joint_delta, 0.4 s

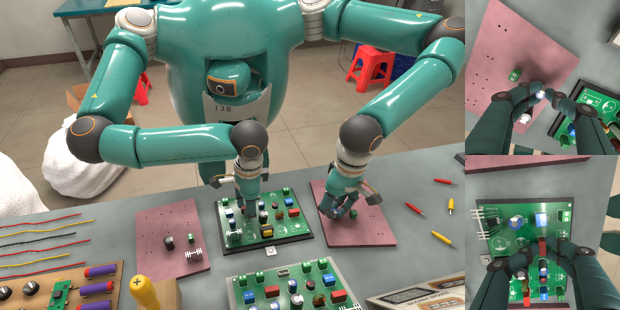R joints 81 36 -67 103 -101 93 81, 398 -37 40, -10 -1 -100, -100 -2 10, 6, tips 0 -12 145, 12 11 147, -12 11 146. L joints 93 59 -88 106 -93 72 -3, 456 168 40, 0 0 -100, 33 -95 0, 3, tips 0 11 145, 12 -8 146, -12 -10 146. Torso joints 456. Base. Camera 808 -127 594, -73 11 -67, 19 98 -4

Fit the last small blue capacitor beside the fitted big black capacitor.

R499500500499500499498507t500496500i500504500m500504500 L523516518513529527496497t500485493i500510496m500512495
